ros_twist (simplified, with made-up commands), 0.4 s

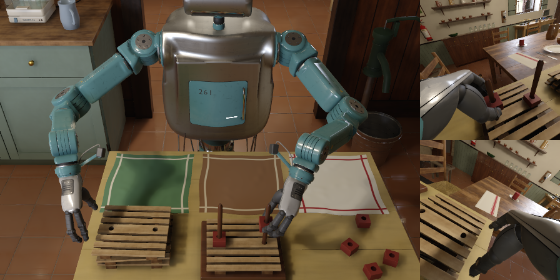R 633 -351 888, 1 25 -97, 100 -7 -1, 92, tips 15 -8 124, 21 97 127, 4 101 125. L 666 120 924, 0 -51 -86, -100 0 0, 30, tips 15 -24 124, 21 -69 125, 4 -69 125. Base. Camera 1398 -28 1779, -78 0 -62, 0 100 0

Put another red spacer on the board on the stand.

right_twist: {linear: {x: 0.000, y: 0.000, z: 0.000}, angular: {x: 0.00, y: 0.00, z: 0.00}}
right_gripper: {position: 0.092}
right_thumb: {thumb_x: 0.000, thumb_y: 0.000, thumb_z: 0.000}
right_index: {index_x: 0.000, index_y: 0.000, index_z: 0.000}
right_middle: {middle_x: 0.000, middle_y: 0.000, middle_z: 0.000}
left_twist: {linear: {x: 0.000, y: 0.000, z: -0.027}, angular: {x: 0.00, y: 0.00, z: 0.00}}
left_gripper: {position: 0.015}
left_thumb: {thumb_x: 0.000, thumb_y: 0.000, thumb_z: 0.000}
left_index: {index_x: 0.000, index_y: 0.000, index_z: 0.000}
left_middle: {middle_x: 0.000, middle_y: 0.000, middle_z: 0.000}
cmd_vel: {linear: {x: 0.000, y: 0.000}, angular: {z: 0.000}}
